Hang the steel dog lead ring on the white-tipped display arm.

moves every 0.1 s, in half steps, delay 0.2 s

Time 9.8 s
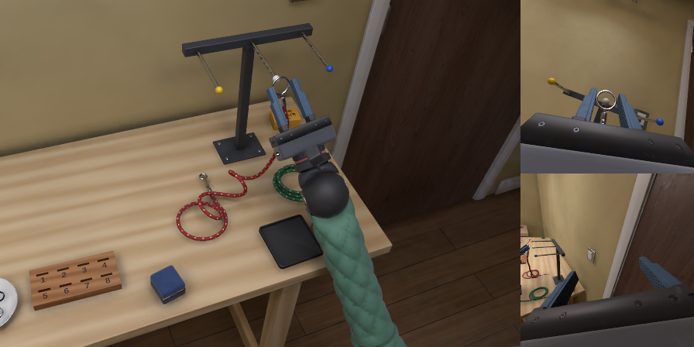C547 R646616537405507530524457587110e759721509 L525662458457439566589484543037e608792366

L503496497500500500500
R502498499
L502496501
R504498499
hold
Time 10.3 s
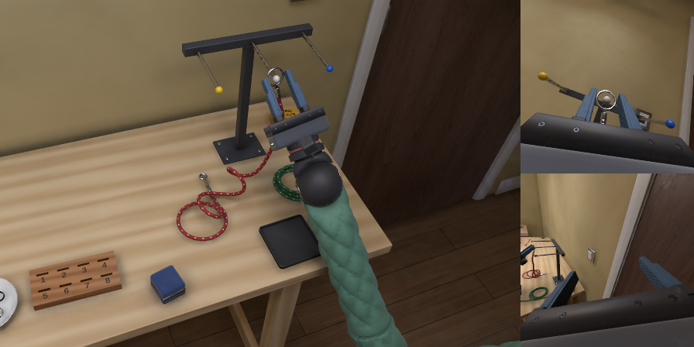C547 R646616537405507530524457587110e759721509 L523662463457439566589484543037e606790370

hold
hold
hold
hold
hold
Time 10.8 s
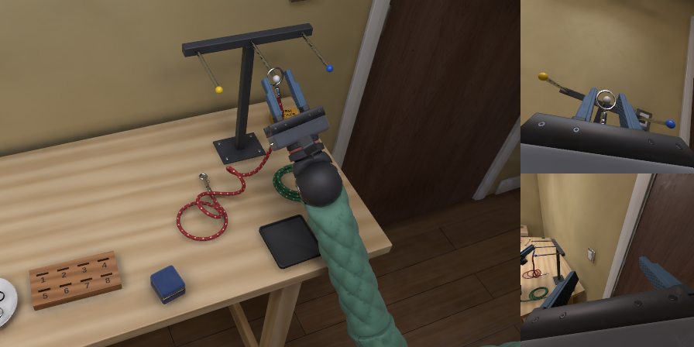C547 R646616537405507530524457587110e759721509 L522662463457439566589484543037e606790370

hold
hold
hold
hold
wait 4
R504494499
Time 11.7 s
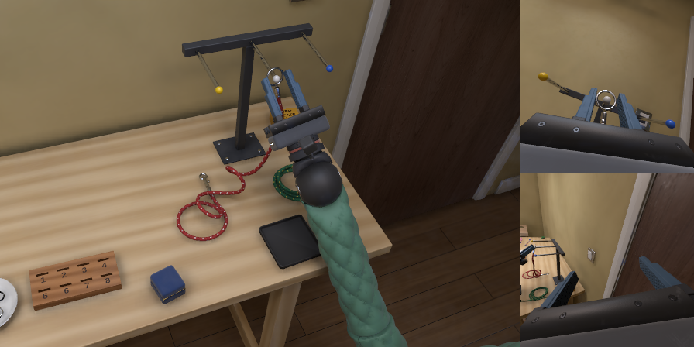C547 R646616537405507530524457587110e759721509 L522662463457439566589484543037e606790370

R504490499e498496499 Le498494492
R502484499e498490499 L504498499e499490484
R503478497e498484499 Le499486477
R505470494e498478499 L505496496e501482475
R505462494e497472497 Le502474470
R505460496e497470497 Le500470465
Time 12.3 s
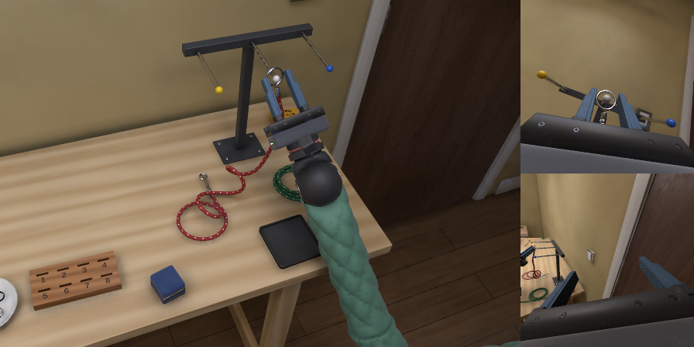C547 R646615538405507530524457587110e759718509 L522663463457439566589484543037e607789367

R504460499e499468496 Le499468461
R502460499e499466498 L502498499e497466461
R504456499e498462499 Le496464459
R504456499e498464499 Le495464462
R504458499e498464499 Le495462464
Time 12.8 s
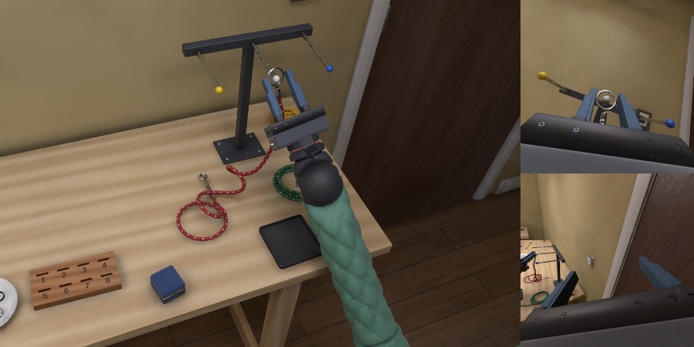C547 R646604537405507530524457587110e759708509 L523662463457439566589484543037e608781357

R504460499e499468498 Le494462464
R504462499e498470499 Le493464469
R504468499e498476499 Le493470475
R504474499e498480499 L502496499e492474481
R504478499e498486499 Le493480490
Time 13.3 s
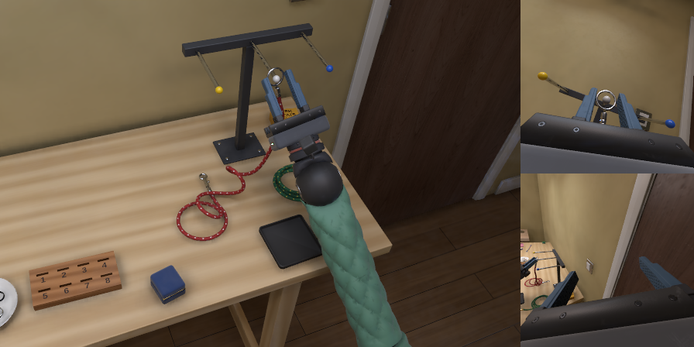C547 R646593537405507530524457587110e759698509 L523662463457439566589483543037e607772347

R504484499e498490499
Re498496499 L504494499
hold
hold
hold
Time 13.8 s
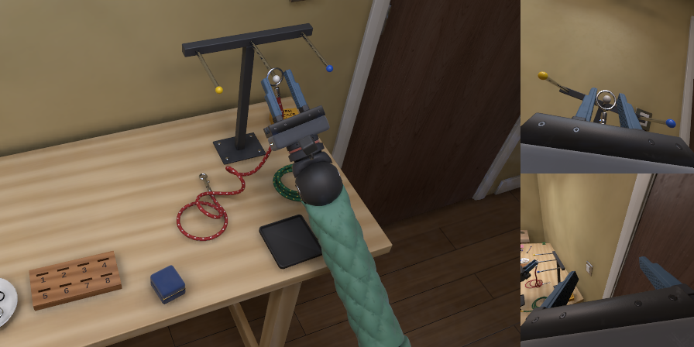C547 R646589537405507530524457587110e759693509 L522662463457439566589484543037e607768343

hold
hold
R505496496 L498496513496500499500
L492498528491500497500
R504496499 L488500537488500495500
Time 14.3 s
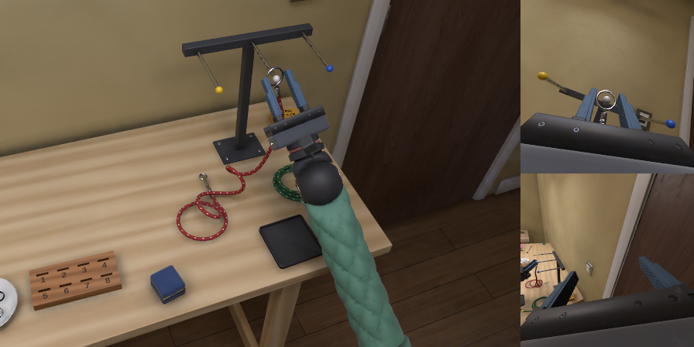C547 R646589537405507530524457587110e759693509 L522662463457439566589484543037e607768343

L487502535488500495500
L490504528493500496500
L493506519
L499504511498500499500
hold
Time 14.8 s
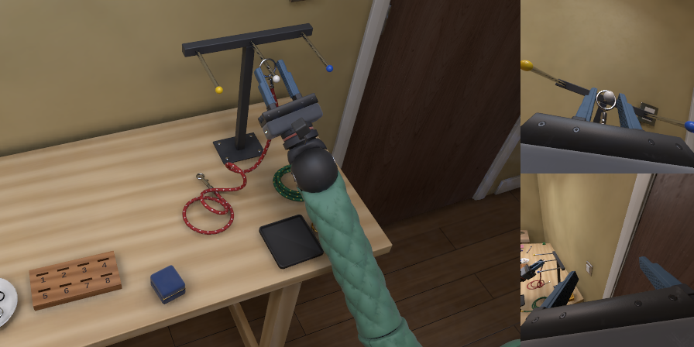C547 R646589537405507530524457587110e759693509 L519664472455446571588484544037e608767353

L504494499500500500500
hold
hold
hold
hold
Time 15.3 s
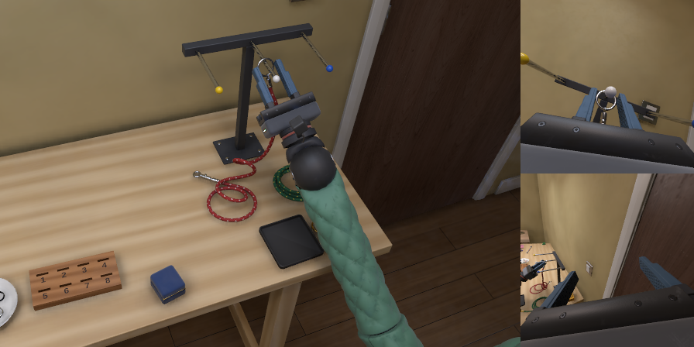C547 R646589537405507530524457587110e759693509 L518665473454447572588484544037e608767354

hold
hold
hold
hold
hold
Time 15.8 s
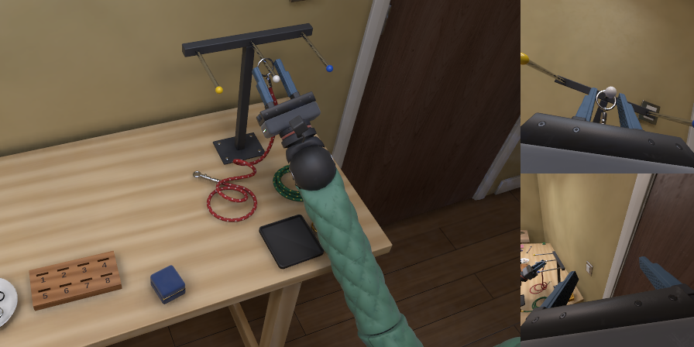C547 R646589537405507530524457587110e759693509 L518665473454447572588484544037e608767354

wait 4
L504496499500500500525
hold
hold
hold
L505496490
L516496468
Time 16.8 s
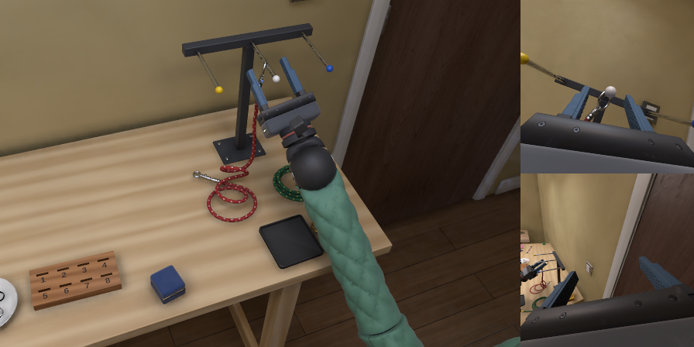C547 R646589537405507530524457587110e759693509 L518665473454447572588484544062e608767355

L525496444
L534496425
L538494418
L539496415
L538498418
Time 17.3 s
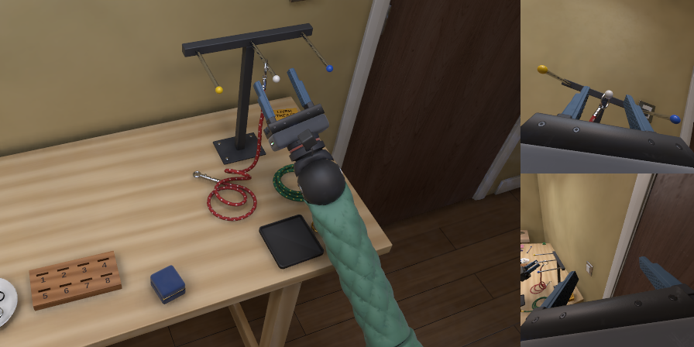C547 R646589537405507530524457587110e759693509 L523665462454447572588484545062e613770347

L532496432e517506439
L524496449e509502452
L511496474e500500479
Le498500499
hold
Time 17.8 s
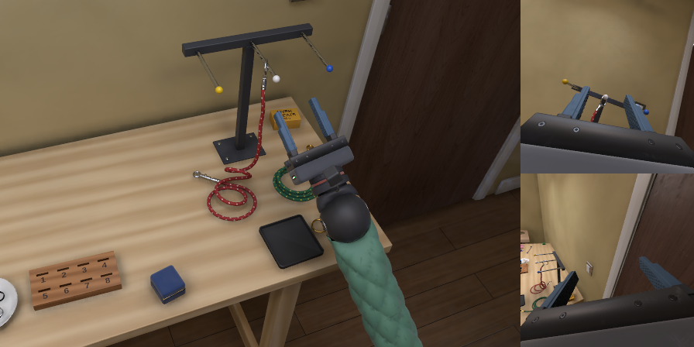C547 R646589537405507530524457587110e759693509 L531665443454448572588484545062e621773330

L504496501
hold
hold
hold
L504496499
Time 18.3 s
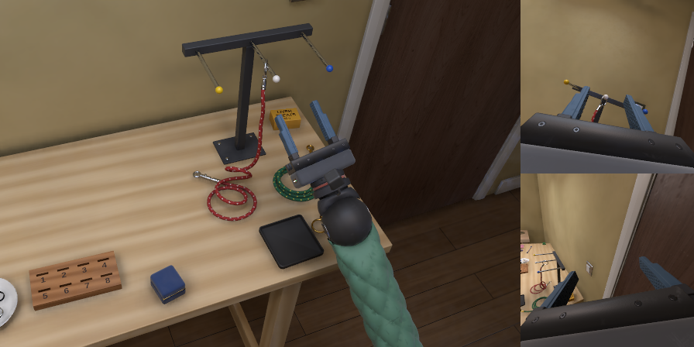C547 R646589537405507530524457587110e759693509 L531665442454447572588484545062e621773330

hold
hold
hold
hold
hold
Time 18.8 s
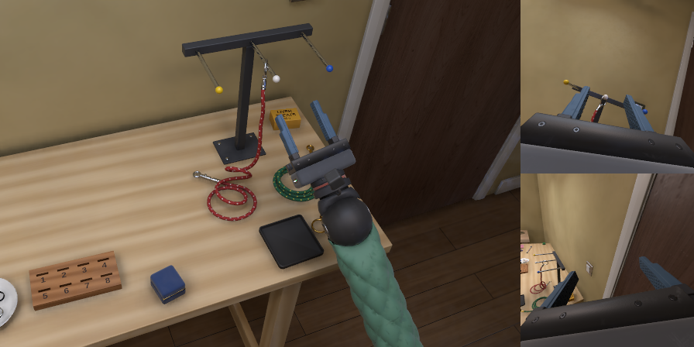C547 R646589537405507530524457587110e759693509 L532665442454447572588484544062e621773330

hold
hold
hold
hold
hold
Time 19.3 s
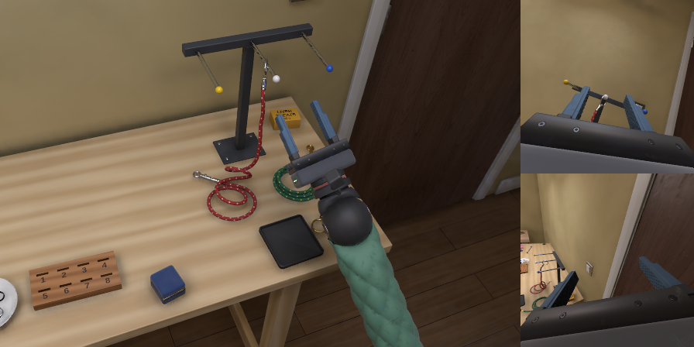C547 R646589537405507530524457587110e759693509 L532665442454447572588484544062e621773330

done
